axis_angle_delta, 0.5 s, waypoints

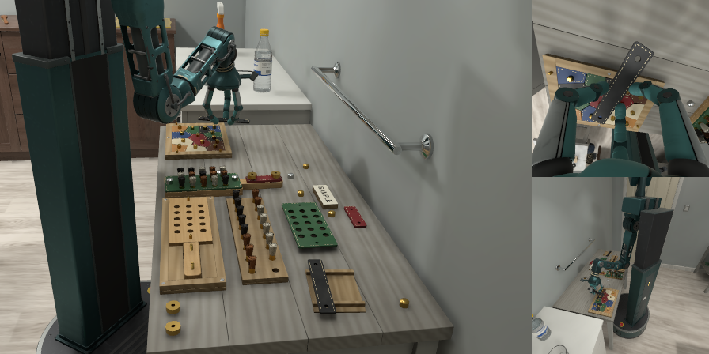R 76 357 83, 1 -1 -100, 36 -93 2, 34, tips 0 -28 153, 20 12 153, -21 12 152. Base. Camera 821 -853 576, -40 81 -43, 89 46 5

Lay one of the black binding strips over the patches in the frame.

position: -12.5 5.2 -1.6; rotation: 0.02 0.04 1.00 14.4; gripper: 1.9; thumb: 0.0 0.9 -0.3; index: -0.4 -0.6 -0.2; middle: 0.3 -0.6 -0.2
base: 0.0 0.0 0.0
